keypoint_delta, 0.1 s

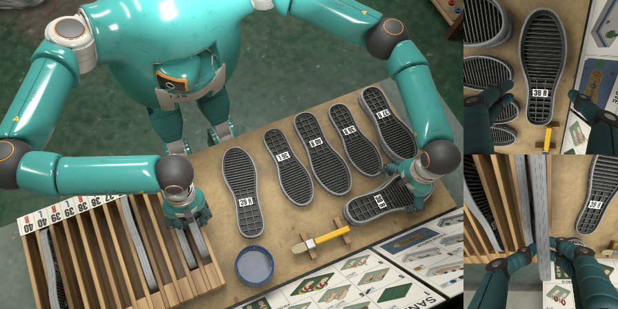R -115 939 210, 2 99 -17, 93 5 37, 5, tips 0 -11 144, 12 11 145, -12 11 145. L 404 1014 308, -1 100 1, 38 1 -92, 87, tips 0 53 146, 12 -51 147, -12 -51 147. Base. Camera 1118, -2 93 38, 100 2 0

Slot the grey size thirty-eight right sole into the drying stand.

R500515501501501502492501497t500521488i500486494m500485493 L501520500502499495499499503t500501500i500499500m500500500
